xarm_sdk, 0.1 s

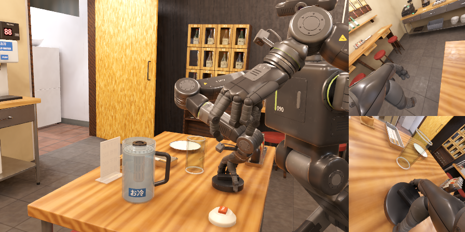R 211 -137 21, 0 0 -100, -3 -100 0, 96, tips 16 -17 120, 22 114 119, 3 112 123, -13 108 122, -28 104 102. L 460 311 347, 1 -20 -98, -100 -9 1, 56, tips 15 -10 124, 24 -79 125, 6 -83 125, -10 -40 66, -21 -39 60. Base. Camera 740 802 483, -30 -93 -20, -95 30 4
right.set_servo_cartesian([211.2, -136.8, 21.4, -179.8, 0.1, -1.6])
right.set_gripper_position(850)
right.move_thumb(16.3, -16.7, 120.3)
right.move_index(21.8, 114.5, 119.4)
right.move_middle(3.4, 112.1, 123.1)
right.move_ring(-12.7, 107.7, 121.5)
right.move_little(-27.8, 103.7, 102.5)
left.set_servo_cartesian([460.2, 311.3, 347.5, 179.3, -11.5, -84.4])
left.set_gripper_position(496)
left.move_thumb(15.2, -9.9, 124.4)
left.move_index(23.7, -78.7, 125.3)
left.move_middle(5.8, -83.2, 125.3)
left.move_ring(-9.7, -40.4, 66.3)
left.move_little(-21.0, -38.8, 60.0)
base.move(0.0, 0.0, 0.0)

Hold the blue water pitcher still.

right.set_servo_cartesian([223.7, -136.1, 53.2, -180.0, -0.1, 0.4])
right.move_thumb(14.1, 15.3, 124.3)
right.move_index(20.5, 91.7, 126.1)
right.move_middle(4.5, 95.8, 125.8)
right.move_ring(-12.4, 101.0, 123.3)
right.move_little(-27.9, 104.1, 102.4)
left.set_servo_cartesian([460.1, 264.5, 320.5, 179.1, -19.5, -84.4])
left.set_gripper_position(326)
left.move_thumb(15.2, -20.4, 124.4)
left.move_index(23.8, -71.1, 125.4)
left.move_middle(5.8, -71.2, 125.3)
left.move_ring(-9.8, -40.6, 66.2)
left.move_little(-21.4, -39.0, 60.6)
base.move(-0.1, -0.2, 0.0)
